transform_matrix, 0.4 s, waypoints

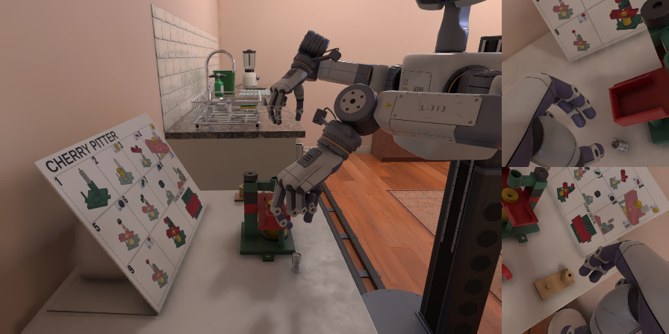R 478 -2 233, 0 0 -100, 82 57 0, 62, tips 15 8 125, 24 85 126, 6 86 125, -10 40 66, -21 39 59. L 495 381 116, -1 0 -100, -95 -32 1, 28, tips 15 -25 125, 24 -70 126, 6 -67 126, -10 -40 66, -21 -39 60. Camera 571 909 402, 2 -94 -33, -100 -1 -1
right matrix: -0.570 0.821 -0.002 0.478 0.821 0.570 0.002 -0.002 0.002 0.000 -1.000 0.233; gripper: 0.062; thumb: 0.015 0.008 0.125; index: 0.024 0.085 0.126; middle: 0.006 0.086 0.125; ring: -0.010 0.040 0.066; little: -0.021 0.039 0.059
left matrix: 0.317 -0.948 -0.008 0.495 -0.948 -0.317 -0.005 0.381 0.002 0.009 -1.000 0.116; gripper: 0.028; thumb: 0.015 -0.025 0.125; index: 0.024 -0.070 0.126; middle: 0.006 -0.067 0.126; ring: -0.010 -0.040 0.066; little: -0.021 -0.039 0.060

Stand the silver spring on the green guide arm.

right matrix: -0.570 0.821 -0.002 0.478 0.821 0.570 0.001 -0.001 0.002 -0.001 -1.000 0.233; ring: -0.010 0.040 0.065; little: -0.022 0.039 0.060
left matrix: 0.197 -0.980 0.000 0.493 -0.980 -0.197 -0.008 0.383 0.007 0.001 -1.000 0.064; gripper: 0.038; thumb: 0.015 -0.020 0.125; index: 0.024 -0.074 0.126; middle: 0.006 -0.074 0.126
